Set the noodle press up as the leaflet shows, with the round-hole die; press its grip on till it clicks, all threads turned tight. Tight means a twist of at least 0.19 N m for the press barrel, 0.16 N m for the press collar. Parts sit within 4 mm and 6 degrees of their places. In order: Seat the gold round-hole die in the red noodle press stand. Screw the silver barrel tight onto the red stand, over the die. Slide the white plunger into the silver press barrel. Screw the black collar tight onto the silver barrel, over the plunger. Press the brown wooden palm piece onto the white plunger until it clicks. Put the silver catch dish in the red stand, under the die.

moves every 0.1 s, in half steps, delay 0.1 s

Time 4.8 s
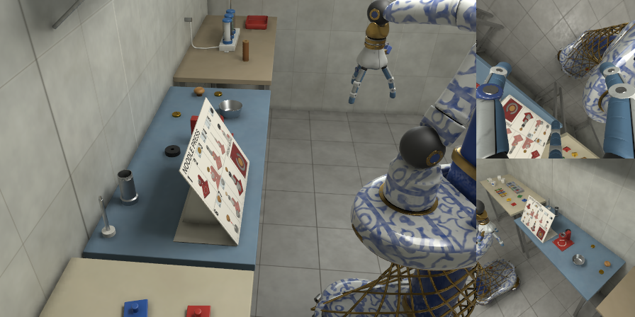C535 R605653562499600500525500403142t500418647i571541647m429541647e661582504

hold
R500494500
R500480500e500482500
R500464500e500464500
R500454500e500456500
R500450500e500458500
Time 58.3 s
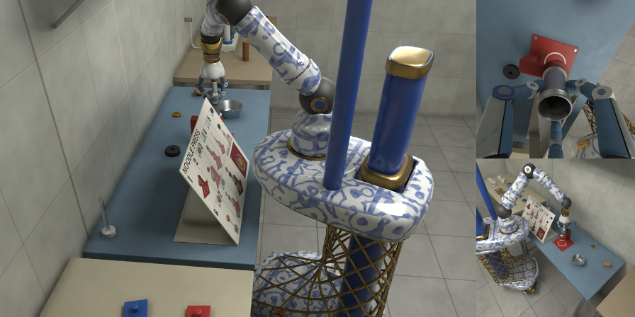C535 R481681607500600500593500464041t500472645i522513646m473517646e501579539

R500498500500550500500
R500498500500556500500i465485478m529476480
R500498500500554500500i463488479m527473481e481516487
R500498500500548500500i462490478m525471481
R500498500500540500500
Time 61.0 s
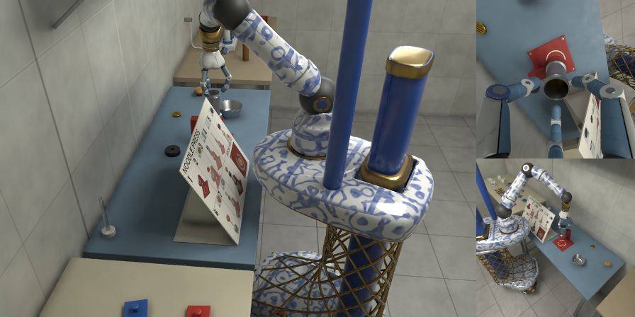C535 R480670606500600500551500414057t500465646i532518646m469518646e499580532

R428480419500456500500t500505500i491495500m508495500
R425486407500432500500t500504500i497498500
R425492401498412501500t500500501m500499500
R428500398498400501500t500508498i493496497m508495497
R430504396498394501500t500501500i499500500m501500500
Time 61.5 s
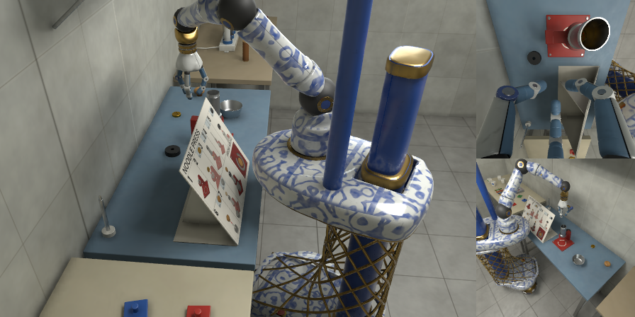C535 R461665585500600500585500448035t500475647i523513646m478512646e503576520

R434510396498396501500t500505498i495497499m506497498e507498473
R438514395498396501500t500497501i501501502m497502502e503502474
R440516395498396501500e500504479
R442518394498396501500i502501501m497502501e495508483
R441520392498394501500e491514482
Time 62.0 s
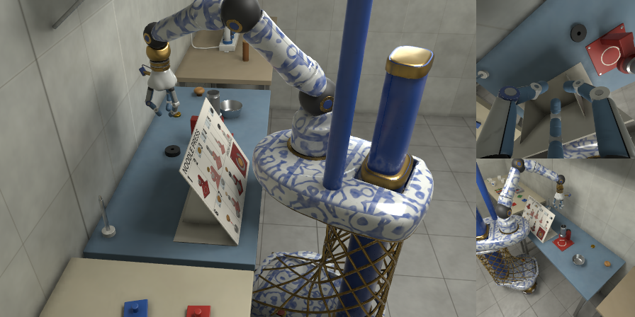C535 R443667557501600500590499543030t500477646i520512646m480511646e504575513

R443522392498394501500e485518484
R445524391498394501500e480522483
R444526394497394503500e477528484
R444526394496396501500
R446526393498396501500
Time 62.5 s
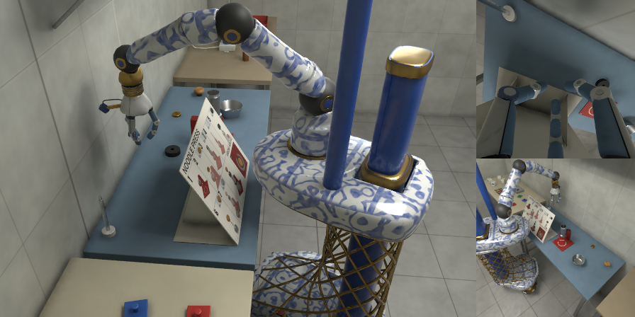C535 R427674527500600500512500599032t500476647i521512646m479512646e499581508

R446526395498396501500
R444526394498394501500
R443526400498400501500
R447526405496408501500
R456524423496424501500
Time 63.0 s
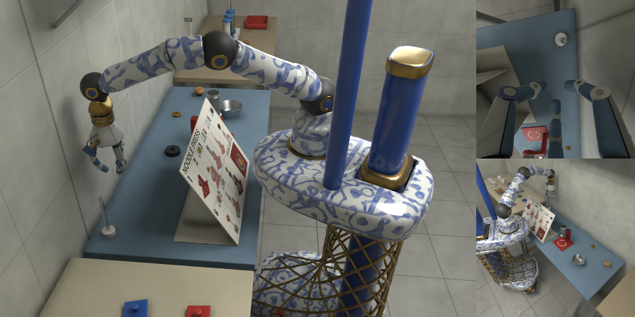C535 R411680498501600501424500565032t500476647i521512646m479512646e489598503

R471522452499448502500
R485516477499472502500
R493506492498490501500
R498502501
R501500502500500500500
